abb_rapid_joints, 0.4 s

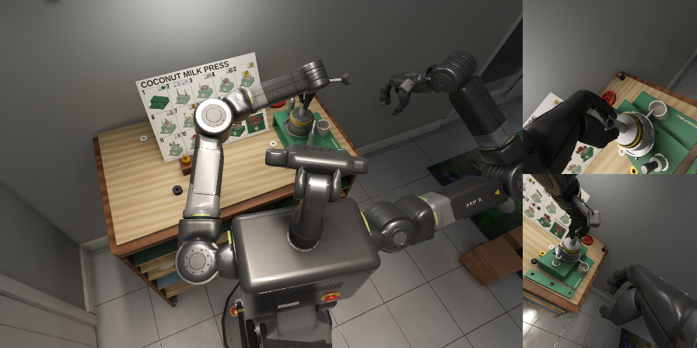R joints 149 81 -104 113 100 -91 24, 366 -370 320, 0 0 -100, 98 18 0, 28, tips 15 25 124, 24 68 125, 7 68 125, -10 40 66, -22 40 59. L joints 113 -10 -94 65 77 -78 69, 527 -166 219, 1 1 -100, -99 14 -1, 15, tips 15 -31 125, 24 -60 125, 6 -62 125, -10 -43 56, -22 -42 51. Torso joints 293. Base. Camera -229 138 977, 54 -12 -83, -19 -98 1
T_ROB_R: MoveAbsJ [148.6,80.8,-103.8,113.0,100.3,-91.0,24.1], vmax, fine, tool0;
T_ROB_R: g_MoveTo 27.8;
T_ROB_R: Set_thumb [14.7,25.3,124.4];
T_ROB_R: Set_index [23.7,68.1,125.3];
T_ROB_R: Set_middle [6.5,68.2,125.0];
T_ROB_R: Set_ring [-9.8,40.2,65.8];
T_ROB_R: Set_little [-21.6,39.6,59.2];
T_ROB_L: MoveAbsJ [113.5,-9.6,-94.4,64.6,77.4,-77.7,68.9], vmax, fine, tool0;
T_ROB_L: g_MoveTo 14.7;
T_ROB_L: Set_thumb [15.1,-31.3,124.7];
T_ROB_L: Set_index [23.9,-60.3,125.5];
T_ROB_L: Set_middle [6.0,-61.6,125.1];
T_ROB_L: Set_ring [-10.2,-42.8,56.2];
T_ROB_L: Set_little [-21.9,-41.8,50.9];
Set_torso [293.4];
Set_base [0.0,0.0,0.0];

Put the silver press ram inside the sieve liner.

T_ROB_R: Set_thumb [14.4,24.8,124.3];
T_ROB_R: Set_index [24.1,68.3,125.1];
T_ROB_R: Set_middle [6.6,68.4,125.2];
T_ROB_R: Set_ring [-9.8,40.2,65.9];
T_ROB_R: Set_little [-21.4,39.6,59.3];
T_ROB_L: MoveAbsJ [113.1,-9.7,-94.5,64.5,77.1,-77.5,69.0], vmax, fine, tool0;
T_ROB_L: g_MoveTo 0.0;
T_ROB_L: Set_thumb [16.1,-48.3,119.7];
T_ROB_L: Set_index [21.4,-47.6,120.7];
T_ROB_L: Set_middle [6.0,-56.6,123.1];
T_ROB_L: Set_ring [-10.4,-43.1,56.1];
T_ROB_L: Set_little [-21.5,-41.5,51.4];
